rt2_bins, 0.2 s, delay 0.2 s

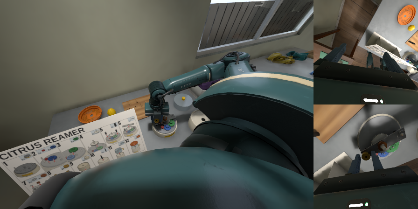R 324 -264 903, 1 1 -100, -62 -79 -1, 32. L 505 314 1252, 0 0 -100, 0 -100 0, 110. Base. Head -42 48. Camera 88 -53 1381, 50 -45 -74, -67 -74 0

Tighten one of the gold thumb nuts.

0 128 128 128 126 127 212 181 128 128 128 128 128 128 0 128 128 128 128 128
